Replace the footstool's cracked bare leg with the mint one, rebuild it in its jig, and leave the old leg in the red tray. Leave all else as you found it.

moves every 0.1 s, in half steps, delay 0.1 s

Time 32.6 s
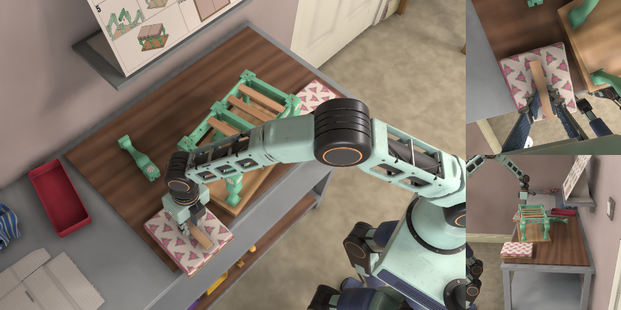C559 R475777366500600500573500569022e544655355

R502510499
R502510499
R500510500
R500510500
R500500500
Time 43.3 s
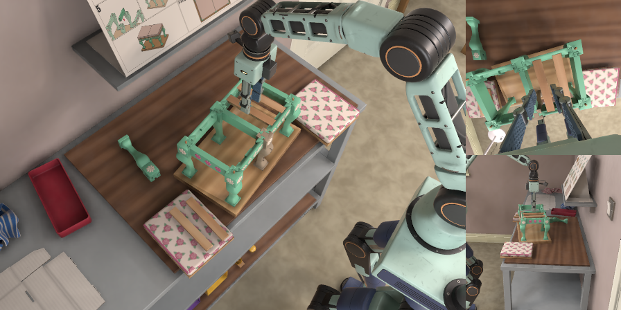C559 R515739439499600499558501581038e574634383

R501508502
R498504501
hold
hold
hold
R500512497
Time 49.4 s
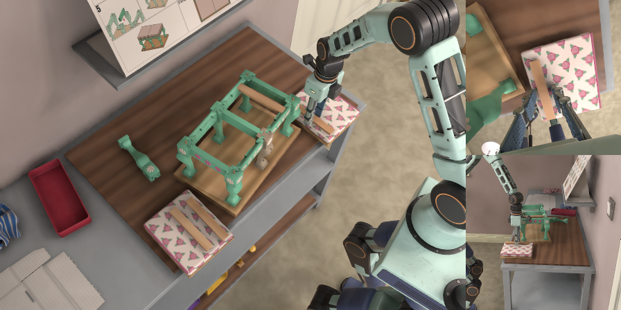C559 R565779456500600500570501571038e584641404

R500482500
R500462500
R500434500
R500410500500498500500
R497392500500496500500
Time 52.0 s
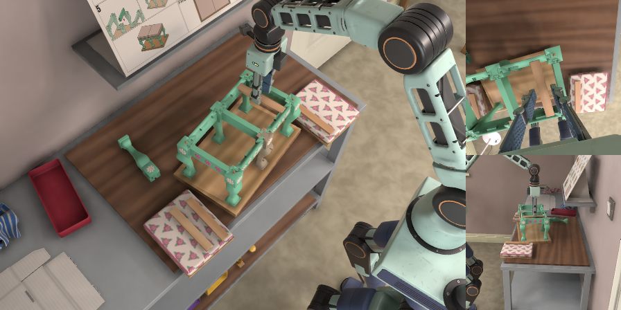C559 R522744449500600501558499582038e575636389

R500514500
hold
hold
R500498500500500500462
hold
hold
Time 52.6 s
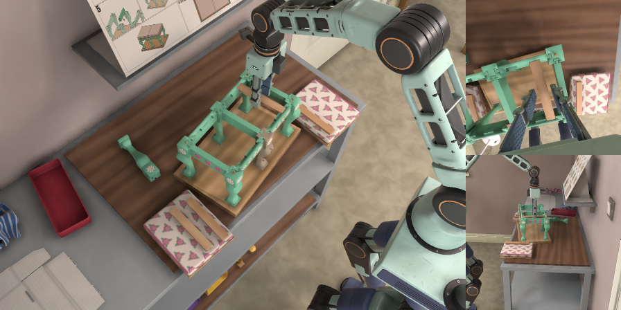C559 R522746449500600501557500582037e575637390

hold
hold
hold
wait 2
R500484500
R503468500
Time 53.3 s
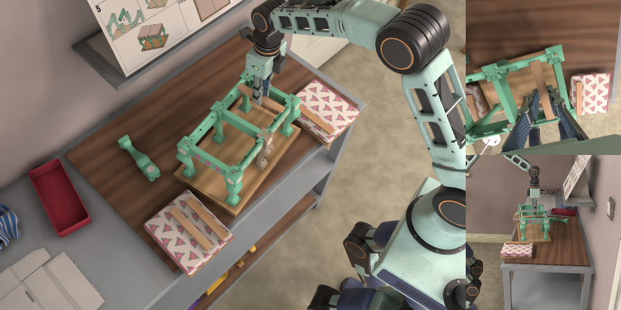C559 R522746449500600501557500582022e575637390

R510462502
R523468507
R552480517500504500500
R583492526500508500500
R606498532498510501500
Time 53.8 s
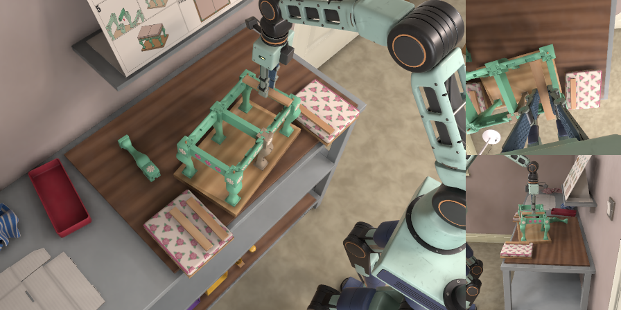C559 R528739451500600501558499581022e580633388

R619500535499514498500
R624500536499516498500
R621502535499516498500
R610516534502512499500
R594536530502510499500
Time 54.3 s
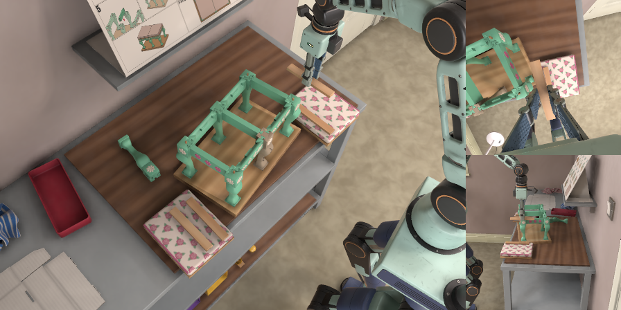C559 R560738460500600500568500573022e592628389

R564566518
R537592511
R517614505
R506622501
R500608500
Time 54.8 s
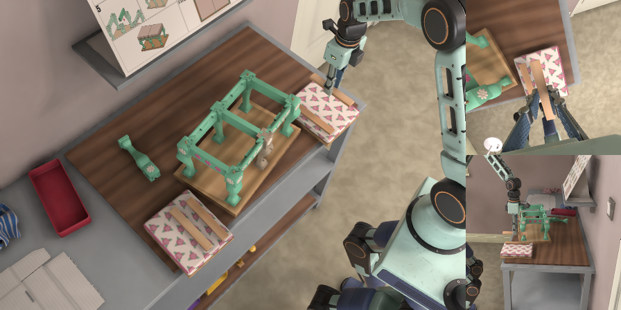C559 R576759465500600500571500570022e593633399

R502586499
R500552500
R499526498
R499510498
hold
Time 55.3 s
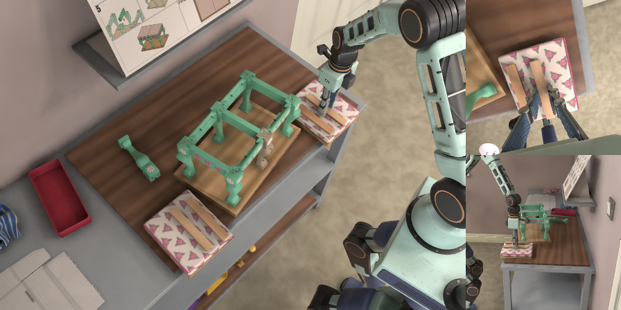C559 R576778465500600500571500570022e589642408

hold
R499510498
R499510498500500500516
hold
hold
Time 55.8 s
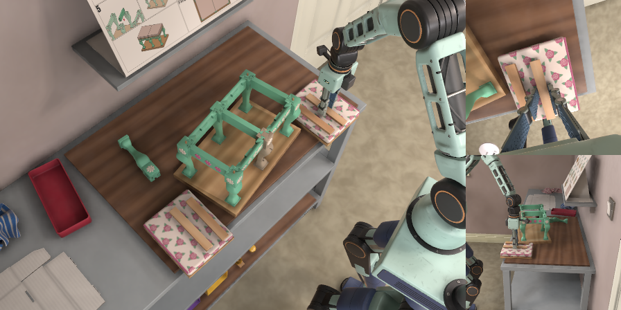C559 R575779464500600500571500570030e589642409

hold
R500498500500500500496
R500484500
R500460500
R498428501
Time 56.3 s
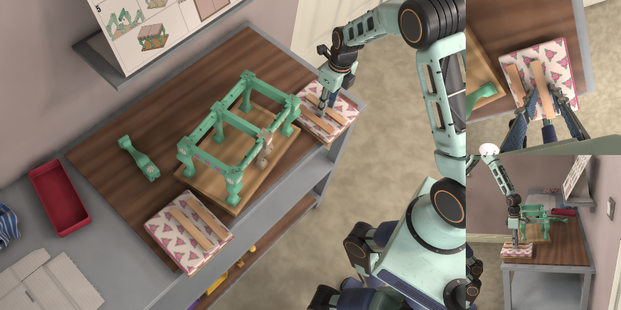C559 R576777464500600500571500570034e589642408

R497402500500498500500
R497386500500496500500
R493384498500494500500
R478398489500494500500
R461418478499492498500
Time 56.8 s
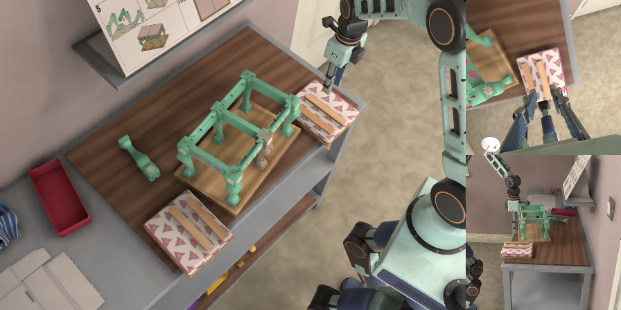C559 R574749464500600501569499572034e595630395

R438440468499492498500
R420462459497492500500
R404484449498492501500
R393496445500494500500
R388500439500494500500
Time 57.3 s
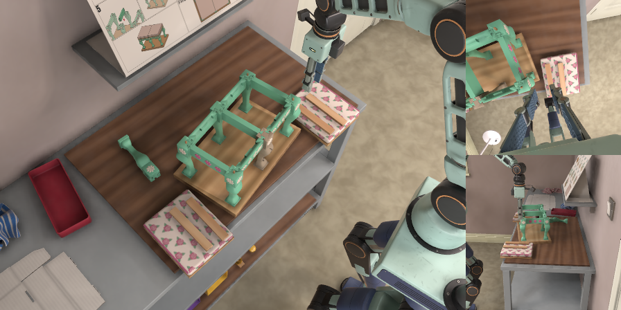C559 R554738453500600501564500577034e593626386

R388500439500492500500
R388500439498492501500
R390502440498494501500
R392502443498494501500e449520485
R402502449
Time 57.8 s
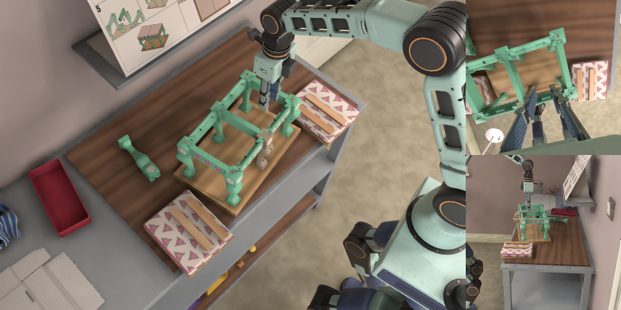C559 R524738437500600500559499581034e582629382

R426508460
R451514475
R474514487
R491514495
R499508498
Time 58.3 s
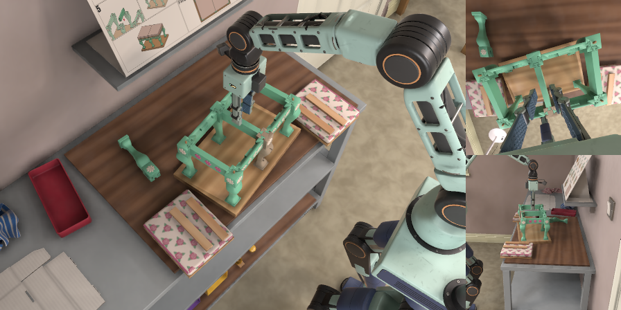C559 R509740429500600500558500581034e572634380

hold
hold
R501518502500498500500
R500534503
R500542503
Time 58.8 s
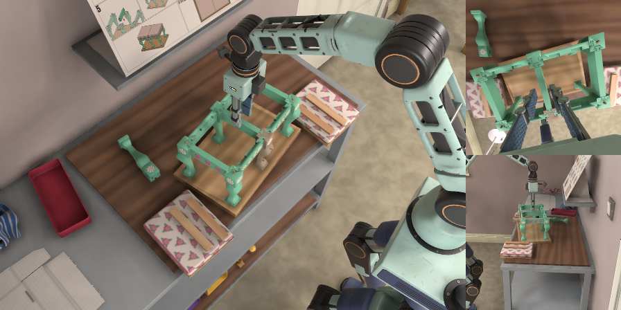C559 R509743429500600500557500582034e571635381

R501536502
R501520502
hold
R500500500
R500500500500500500466
hold
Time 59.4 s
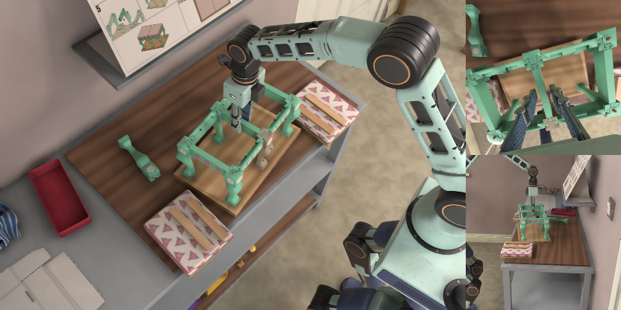C559 R509750429500600500557500582034e569637382

hold
hold
hold
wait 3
R500498500
R500498500498500501500
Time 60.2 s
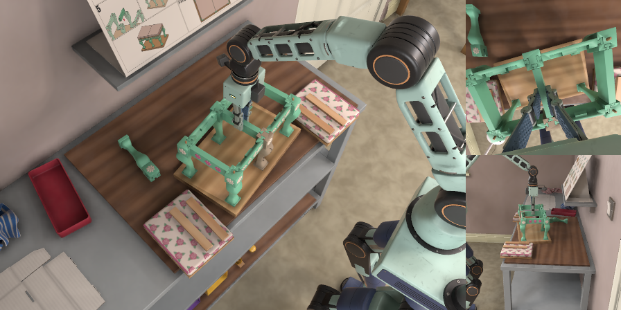C559 R509750429500600500557500582014e569637382

R500496500497500503500
R501494502495500504500
R501494502
R500494500497500503500
R500492500
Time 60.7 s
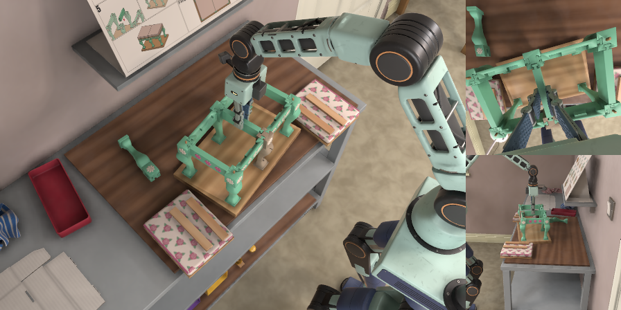C559 R509749430498600497557503582014e570637383

R500490500498500501500
R500490500497500503500
R501492502
R501490502
R500490500498500501500
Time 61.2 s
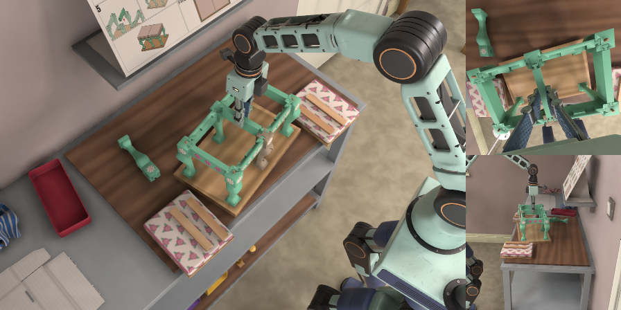C559 R509746430496600495557506582014e572636384

R500490500497500503500
R501490502
R501490502497500500500
R501490502497500500500
R501492502498500501500
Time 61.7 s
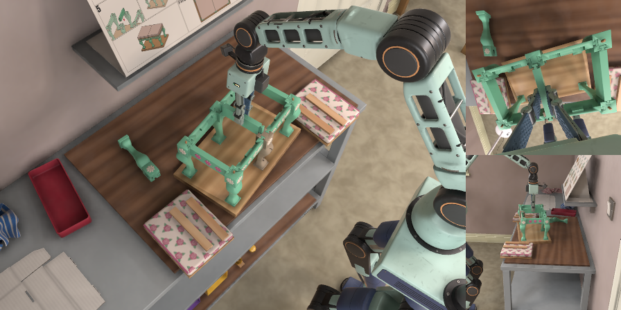C559 R509744430495600493557508582014e573635384

R501488502
R500482500502500499500
R499478498506500495500
R498478494511500491500
R496480495512500493500
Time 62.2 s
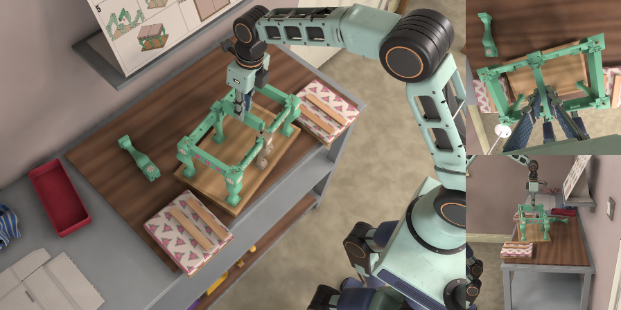C559 R509739430497600496557505582014e574634383

R497486497509500495500
hold
hold
hold
R495492491
R488486479
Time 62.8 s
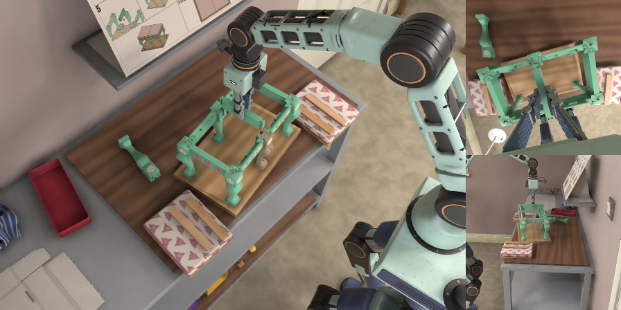C559 R509737429500600501557499582014e573633380

R472488453500502500500
R458496426499504498500
R445500403500506500500
R439500390500510500500
R435500382498512501500
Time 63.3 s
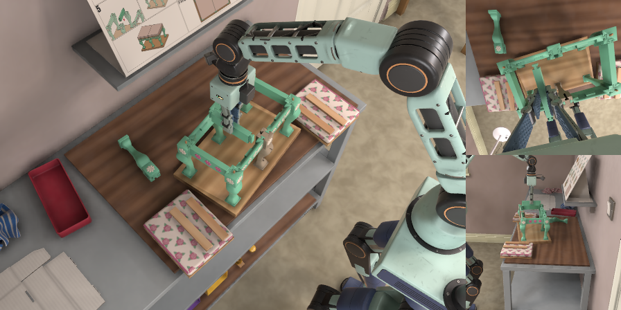C559 R500735414500600501560499580014e571633374

R434500384498512501500
R435500385498512501500
R437500384500512500500
R435500385500512500500
R438504388498510501500
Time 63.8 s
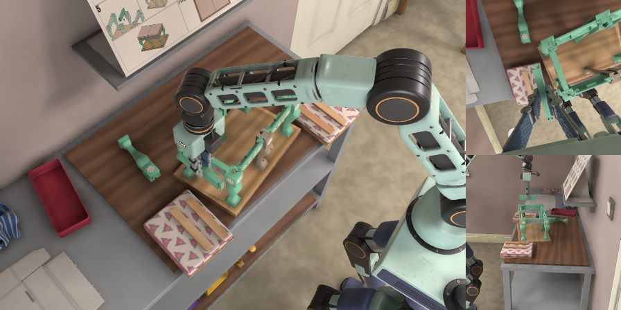C559 R482735383500600501569499573014e562636362

R444516399498508501500
R452534415498506501500
R466564442
R481592467
R491612486
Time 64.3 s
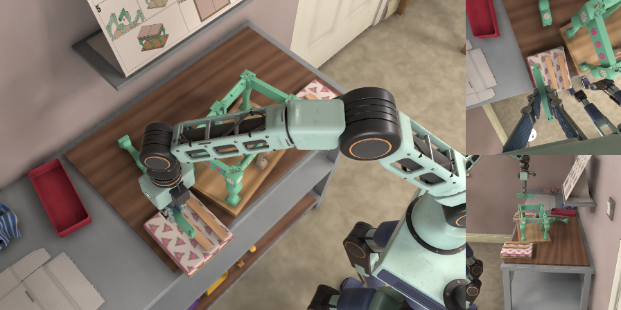C559 R468743358501600501574499568014e551646352

R499622496
R501610502
R501588502
R500554500
R500526500
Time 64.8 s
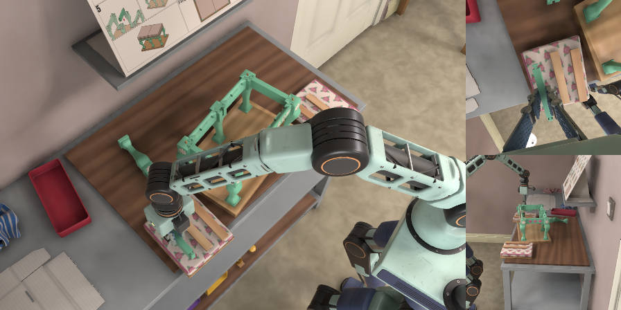C559 R467772356500600500573500568014e543658351

R500510500
hold
hold
hold
R500502500
R500502500500500500520
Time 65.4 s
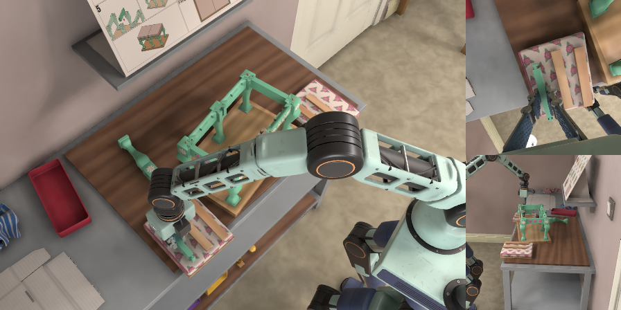C559 R467776356500600500573500568014e542660351

R500502500
hold
hold
R500498500
R500482500
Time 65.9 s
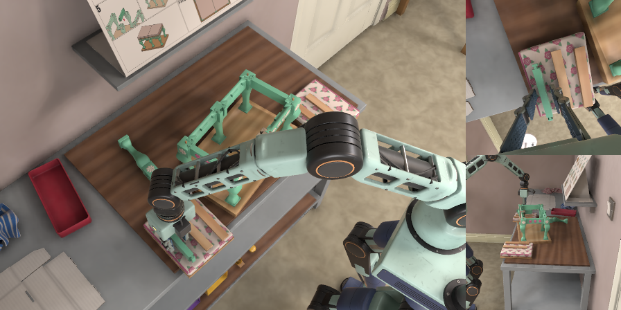C559 R467776356500600500573500568035e541660351

R500462500
R500432500500498500500
R501408502500492500500
R503392503500480500500
R508392509502470499500
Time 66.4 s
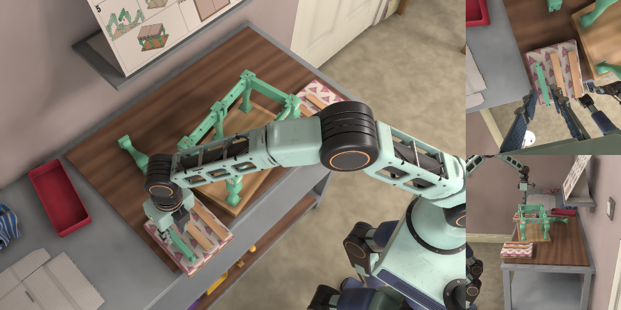C559 R467759356499600500570500571035e546653352

R519406523502458499500
R533428538499448498500
R548452556499440498500
R561470572500440500500
R573486583500440500500
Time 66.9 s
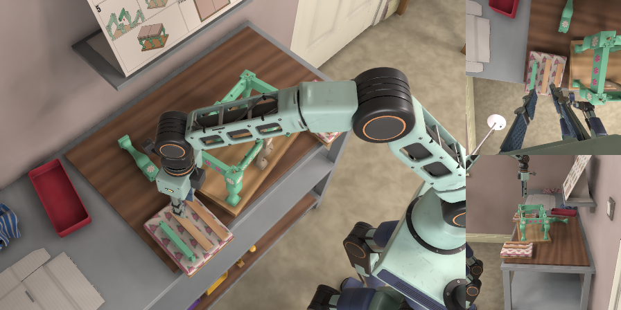C559 R474740364499600500537500593035e557641358

R579496591502440499500
R581500594502438499500
R580500592500438500500
R581500594500438500500
R581500594502440499500
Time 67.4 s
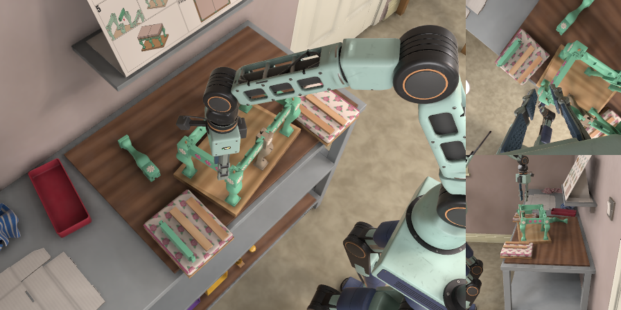C559 R497738391498600500475500597035e573630370

R580500592502440499500
R580500595502440499500
R580500595502444499500
R580500592502450499500
R575500586502462499500
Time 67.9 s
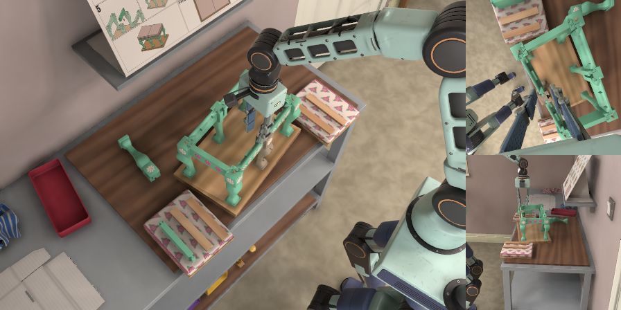C559 R519738416499600500428499570035e587626378

R570502580502476499500
R553506562502488499500
R536512541
R516516520499498498500
R505514506
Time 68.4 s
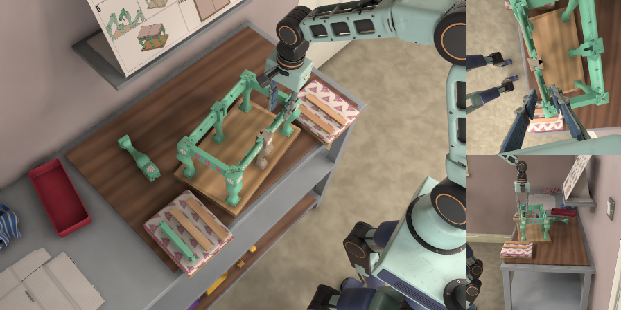C559 R534740433499600500418499557035e593625384

R501508502502500499500
R500504500
hold
hold
hold
R499516498500502500500
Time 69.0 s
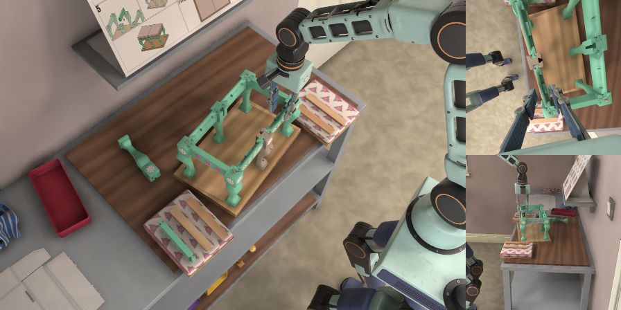C559 R534741433500600500418500557035e593626385

R497532497
R500538497
R502532499
R500518500
hold
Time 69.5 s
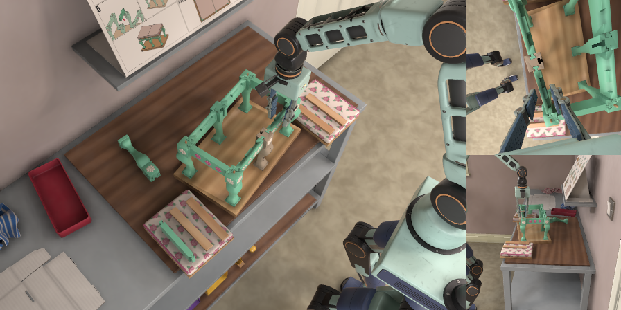C559 R534748433500600500418500558035e590628388

hold
R500500500500500500466
hold
hold
hold
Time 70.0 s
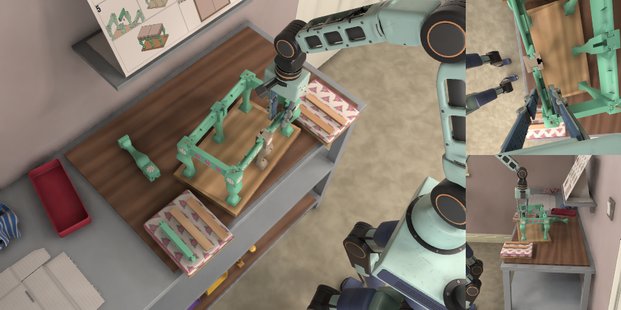C559 R534749433500600500418500558023e590628388

hold
hold
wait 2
R500500500499502498500
R500498500
R500496500497500497500
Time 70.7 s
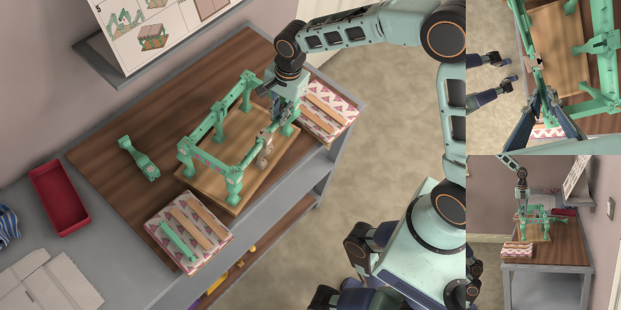C559 R534749433500600500419500558015e590628388

R498494501497498497500
R498494501497500497500
R500494500497500497500
R500492500
R498492501499500498500
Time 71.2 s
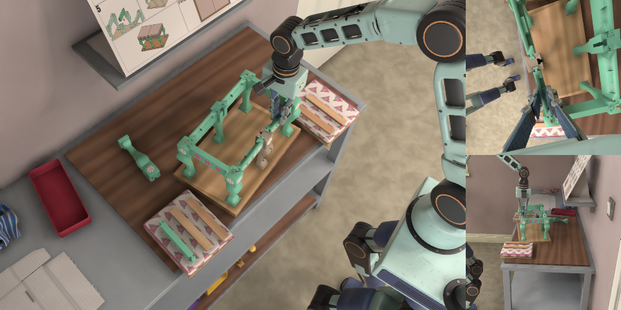C559 R534748433503600497419504558015e589629389

R498490501499500498500
R500490500499500496500
R500490500
R498492501499500498500
R500492500499500498500
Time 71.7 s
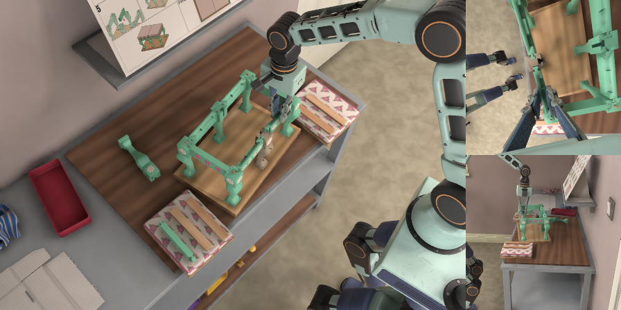C559 R534746433505600496419506558015e588629389

R500492500497500497500
R498490501
R498490501499500498500
R500490500499500498500
R500488500
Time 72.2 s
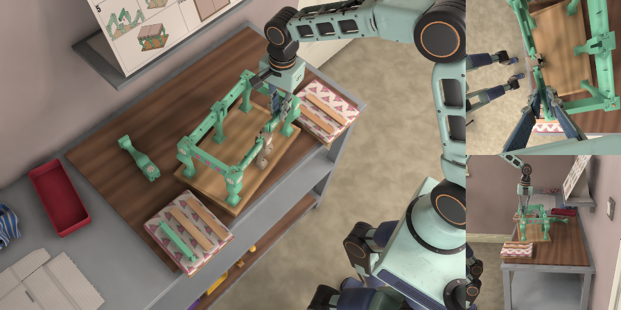C559 R534743433507600495419509558015e588630389

R500482500501500502500
R500478500505500506500
R504476499509500511500
R506478498507500512500
R503486497503500507500
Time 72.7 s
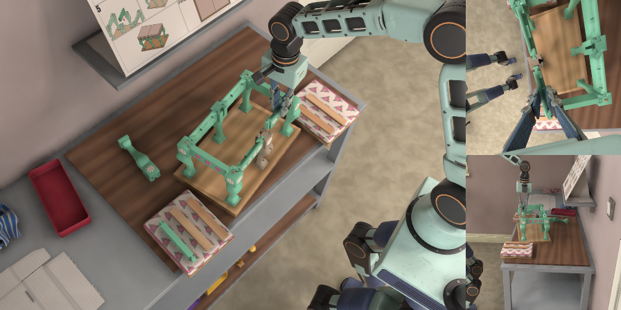C559 R534739433503600498419504558015e591627386

R499496498501500502500
hold
hold
R503492507
R509486521
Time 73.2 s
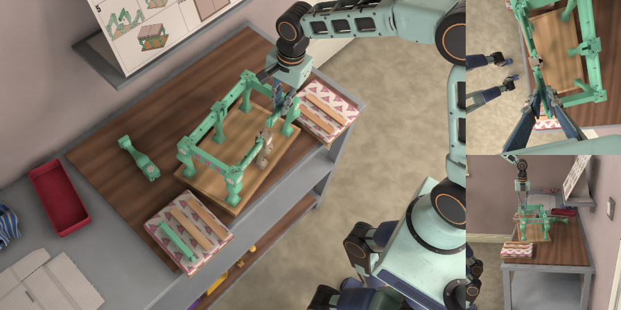C559 R534737433500600500418500558015e594625384

R522488546500504500500
R534496573501508502500
R545502597498512501500
R554502611500514500500
R555502615503516500500
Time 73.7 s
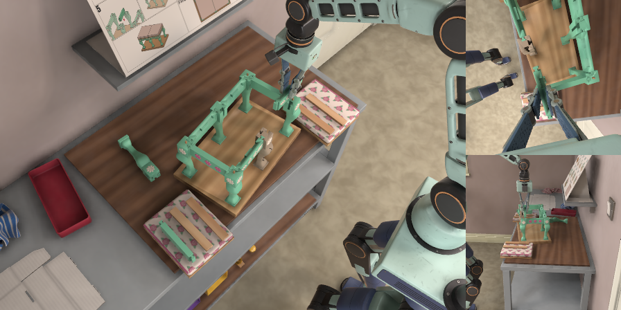C559 R541735448500600499422500562015e595627390

R552504612503516500500
R546520594502512499500e495536551
R537544578502508499500e492538548
R524572552e491538546
R513596528e490536542
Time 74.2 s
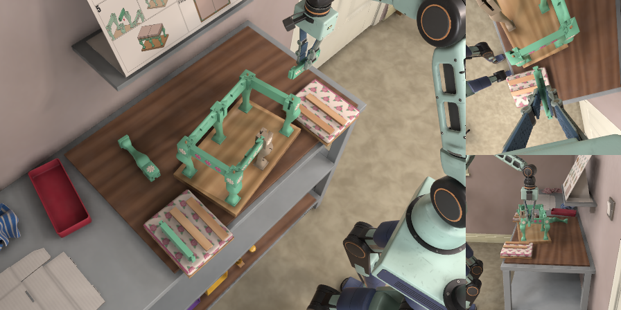C559 R555740475500600499430500571015e595637405

R506614511e485540538
R501620502
R500606497
R497580497
R500550497501500502500
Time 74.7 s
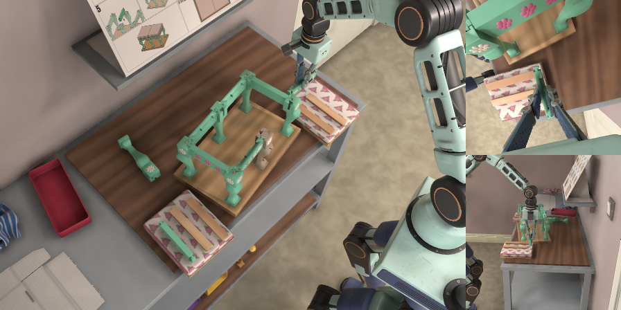C559 R557768479500600500430500571015e591649416

R499526498
R500508500
R499504498
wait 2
R500506500
R500508500500500500519
